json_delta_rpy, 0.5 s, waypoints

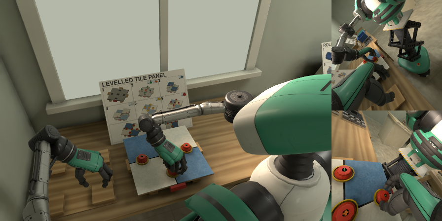R 396 57 85, 0 0 -100, -87 -49 0, 35, tips 15 22 124, 24 72 125, 6 72 125, -10 40 66, -22 39 60. L 438 340 157, 1 1 -100, 44 90 1, 42, tips 15 -18 124, 24 -75 126, 6 -75 125, -10 -40 66, -21 -39 60. Base. Camera -77 410 798, 67 -45 -60, -56 -83 0

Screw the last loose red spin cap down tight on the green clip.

{"right": {"position": {"x": 0.5, "y": 0.5, "z": -2.3}, "rotation": {"roll": -0.2, "pitch": -0.4, "yaw": -10.8}, "grip": 0.27, "thumb": {"thumb_x": 0.0, "thumb_y": 1.7, "thumb_z": 0.1}, "index": {"index_x": -0.4, "index_y": -10.1, "index_z": 0.1}, "middle": {"middle_x": 1.0, "middle_y": -4.3, "middle_z": 0.0}, "ring": {"ring_x": 0.0, "ring_y": 0.0, "ring_z": -0.1}, "little": {"little_x": 0.2, "little_y": -0.1, "little_z": 0.0}}, "left": {"position": {"x": -0.1, "y": 0.0, "z": 0.0}, "grip": 0.43, "thumb": {"thumb_x": -0.6, "thumb_y": 0.0, "thumb_z": 0.1}, "index": {"index_x": 0.0, "index_y": 0.1, "index_z": 0.0}, "ring": {"ring_x": -0.1, "ring_y": -0.7, "ring_z": -0.7}, "little": {"little_x": 0.3, "little_y": 0.1, "little_z": 0.0}}, "base": {"forward": 0.1, "left": 0.1, "turn_left": 0.0}}
